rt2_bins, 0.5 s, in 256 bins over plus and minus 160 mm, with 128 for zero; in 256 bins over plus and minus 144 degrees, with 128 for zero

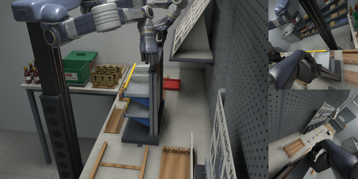R 483 -154 411, 0 0 -100, 32 -95 0, 21, tips 15 30 123, 23 67 125, 6 65 124, -10 40 60, -21 40 55. L 483 166 411, 0 0 -100, 79 62 -1, 20, tips 15 -29 124, 23 -63 124, 6 -64 124, -10 -40 62, -21 -40 56. Base. Camera 617 -1228 912, -18 85 -50, 98 18 -4

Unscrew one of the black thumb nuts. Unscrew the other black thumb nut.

0 127 127 128 128 128 183 239 127 122 131 128 133 130 129 131 130 128 129 125 127 128 126 127 128 129 128 128 183 238 125 149 138 129 117 132 129 118 133 128 127 126 127 128 125 128 128 128
